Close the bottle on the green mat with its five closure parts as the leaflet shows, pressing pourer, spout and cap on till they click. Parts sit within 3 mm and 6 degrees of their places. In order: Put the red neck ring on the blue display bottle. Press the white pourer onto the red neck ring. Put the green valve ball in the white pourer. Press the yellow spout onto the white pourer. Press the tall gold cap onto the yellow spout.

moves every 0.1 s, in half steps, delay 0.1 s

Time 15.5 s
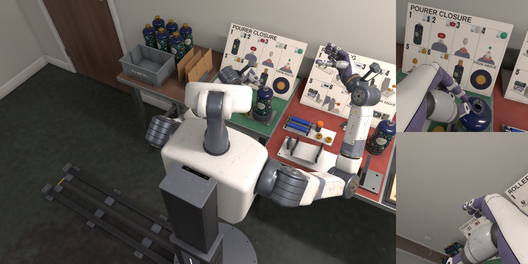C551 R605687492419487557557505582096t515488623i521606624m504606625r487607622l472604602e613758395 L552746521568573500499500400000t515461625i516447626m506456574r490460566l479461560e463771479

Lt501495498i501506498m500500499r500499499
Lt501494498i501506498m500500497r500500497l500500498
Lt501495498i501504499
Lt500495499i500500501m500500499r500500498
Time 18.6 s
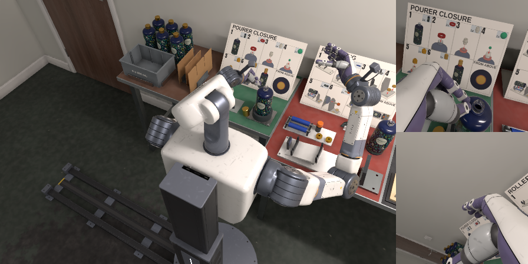C551 R605687492419487557557505582096t515488623i521606624m504606625r487607622l472604602e613758395 L552746521568573500499500400000t514461624i518451625m506457569r490459562l479460556e463771479

Lr500500501
Lt500495498i500500499l500500501
Lm500500499r500500499l500500499 B500502500
Lr500500498 B500511500
Li500499500 B500525500
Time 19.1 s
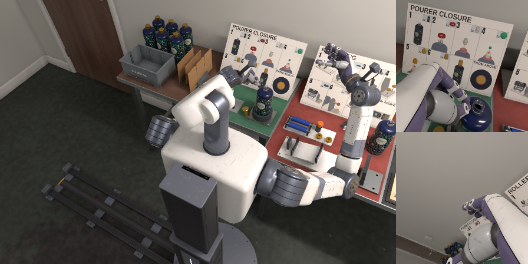C551 R605687492419487557557505582096t515488623i521606624m504606625r487607622l472604602e613758395 L552746521568573500499500400000t514462624i518451625m506456570r490459562l478460556e463771479

Lm500500499l501500499 B500539500
B500551500
B500559500
B501562500
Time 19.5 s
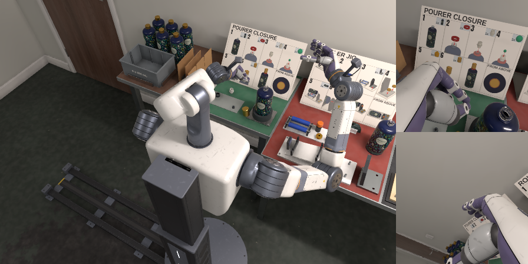C551 R589687501419487557556505582096t515488623i521606624m504606625r487607622l472604602e600758403 L537746530568573500499500400000t514462624i518451625m506456569r490459561l479460555e450771487

B501562500
Lt500496499 B500557500
Li500498500 B500549500
Li500498500 B500538500
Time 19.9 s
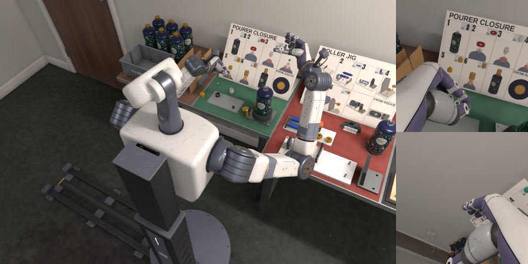C551 R567687514419488557557505582096t515488623i521606624m504606625r487607622l472604602e578758416 L515746543568573499499500400000t514462624i518451625m506457568r490459561l479460555e428771500

Li500498500 B500524500
Li500498500 B500509499
Li500498500 B500503496
Li500498500 B500504489
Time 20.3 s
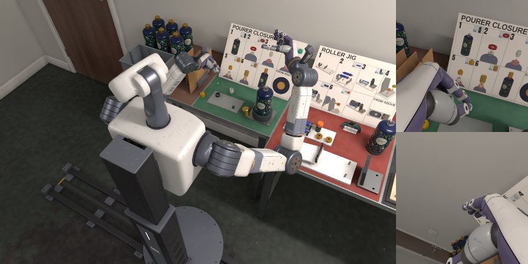C551 R560687518419488557557505582096t515488623i521606624m504606625r487607622l472604602e568758422 L507746547568573499499500400000t514462624i518451625m506457568r490459561l479460555e418771505

Li500498500 B500510480
Li500498500 B500515472
Li500498500 B500521464
Li500498500 B499525458
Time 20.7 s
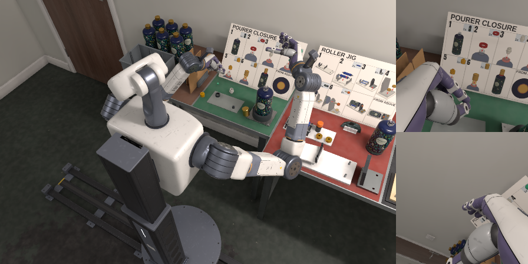C551 R563687513422487562562505578096t515488623i521606624m504606625r487607622l472604602e566758417 L513746545568573495493500400000t514462624i518451625m506457568r490459561l479460555e421771509

Li500498500 B497529450
Li500498500 B496533444
Li500498500 B495537438
Li500498500 B492541433
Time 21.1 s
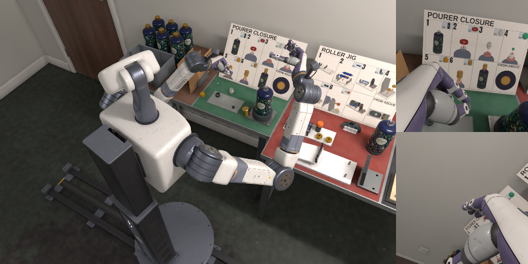C551 R567687500433487573573505568096t515488623i521606624m504606625r487607622l472604602e556758406 L522746540566573485478500403000t514462624i518451625m506457568r490459561l479460555e425771517

Li500498500 B489544428
Li500498500 B487547424
Li500498500 B483549420
Li500498500 B479550418
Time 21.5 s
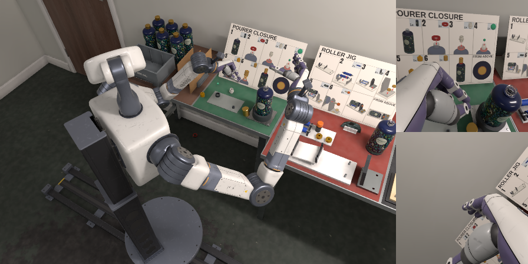C551 R566687480450487586586505551096t515488623i521606624m504606625r487607622l472604602e536758391 L530746528562573471457500410000t514462624i519451625m506457568r490459561l479460555e431771527

Li500498500 B475551416
Li500498500 B471551413
Li500498500 B468549413
Li500498500 B465547413
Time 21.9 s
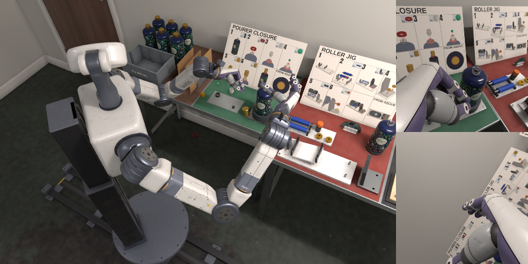C551 R554687454473487595596505528096t515488623i521606624m504606625r487607622l472604602e505758375 L532746510553573457436500423000t514462624i519451625m506457568r490459561l479460555e435771533

Li500498500 B463543416
Li500498500 B461539417
Li500498500 B461536419
Lt500497498i500498500 B461532423
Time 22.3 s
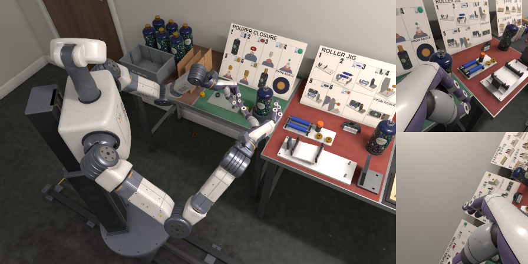C551 R533687427497487599600505504096t515488623i521606624m504606625r487607622l472604602e466758363 L525746486540573445419500441000t514462624i519451625m506457568r490459561l479460555e438771533

Li500498500 B461527426
Li500498500 B463523431
Li500498500 B466520435
Li500498500 B469515441
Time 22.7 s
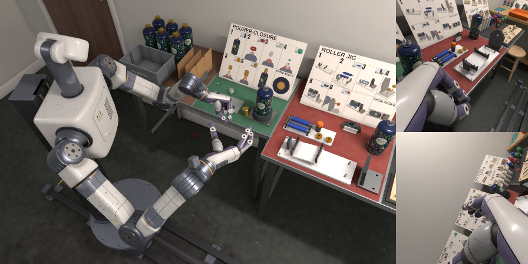C551 R508687404518487598598505483096t515488623i521606624m504606625r487607622l472604602e428758357 L513746464528573438409500459000t514462623i519451625m506457568r490459561l479460555e438771528

Li500498500 B472511448
Li500498500 B476510455
Li500498500 B480508462
Lt501496499i500498500 B484504470
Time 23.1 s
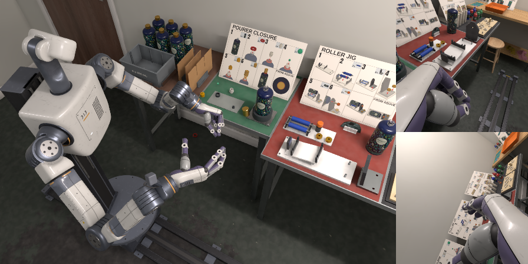C551 R488687389532487594595505469096t515488623i521606624m504606625r487607622l472604602e400758354 L501745447519573435404500473000t514462623i519451625m506457568r490459561l479460555e437771522

Li500498500 B488503477
Li500498500 B492502485
Li500498500 B496501493
Lt500496499i500498500
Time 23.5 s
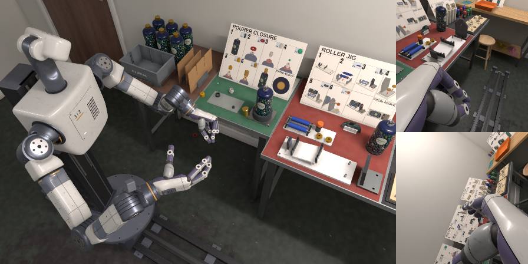C551 R479687383538487592593505463096t515488623i521606624m504606625r487607622l472604602e387758354 L496746441515573433402500479000t514462623i519451625m506457568r490459561l479460555e436771519

Li500498500
Li500498500
Li500498500
Li500498500
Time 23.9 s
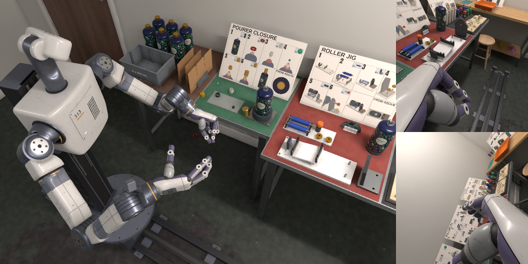C551 R480687383537487592593505463096t515488623i521606624m504606625r487607622l472604602e387758354 L496746441515573433402500479000t514462623i519451625m506457568r490459561l479460555e436771519

Li500498500
Li500498500
Li500498500
Li500498500
Li500498500
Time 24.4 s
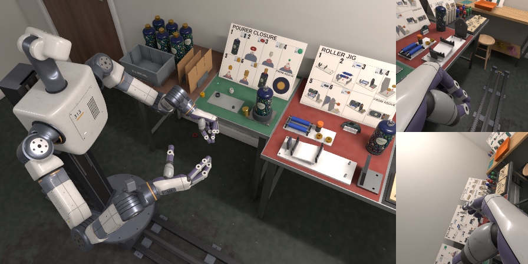C551 R479687383537487592593505463096t515488623i521606624m504606625r487607622l472604602e387758354 L496746441515573433402500479000t514462623i519451625m506457568r490459561l479460555e436771519

Li500498500
R500502500 L500502500i500498500
R500508500e500508500 L500508500i500498500e500508500
R500516500e500516500 L500516500i500498500e500516500
R500524500e502524499 L500524500i500498500e500524500
R500528500e502530499 L500530500i500498500e502530499
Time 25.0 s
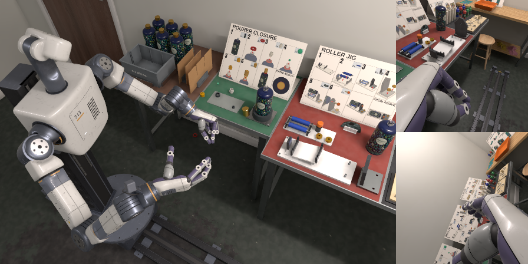C551 R479689383537487592593505463096t515488623i521606624m504606625r487607622l472604602e387759354 L496747441515573433402500479000t514462623i519451625m506457568r490459561l479460555e436772519

R500536500e502536499 L500536500i500498500e502536499
R500542500e500542500 L500542500i500498500e500542500
R500550500e498548501 L500548500i500498500e498546501
R500556500e497552502 L500556500i500498500e495552503
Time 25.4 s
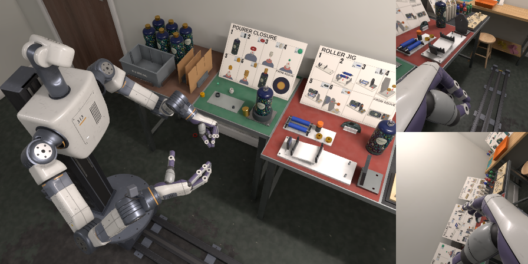C551 R479695383537487592593505463096t515488623i521606624m504606625r487607622l472604602e387766354 L496754441515573433402500479000t514462623i519451625m506457568r490459561l479460555e436779519

R500556500e497552502 L500556500i500498500e495552503
R500552500e498548501 L500552500i500498500e497550502
R500546500e500546500 L500548500i500498500e500546500
R500546500e500546500 L500548500i500498500e500546500
